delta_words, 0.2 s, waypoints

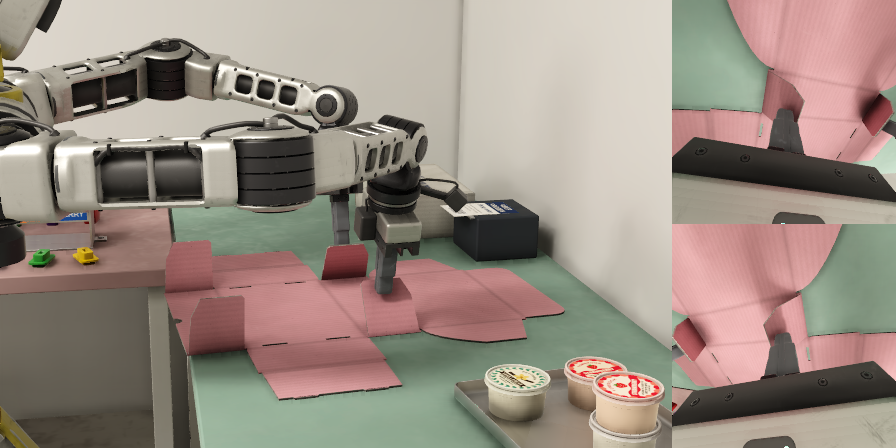R 66 452 1364, -6 97 22, 26 23 -94, 0. L 10 451 1565, 6 97 -23, 26 -24 -94, 0. Base. Camera 519, 0 26 97, 100 0 0

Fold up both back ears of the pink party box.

R left 5 down 22 away 19 tipnear 8 tipright 2 open 1 L right 5 down 21 near 19 tipaway 8 tipleft 2 open 1 B500500500
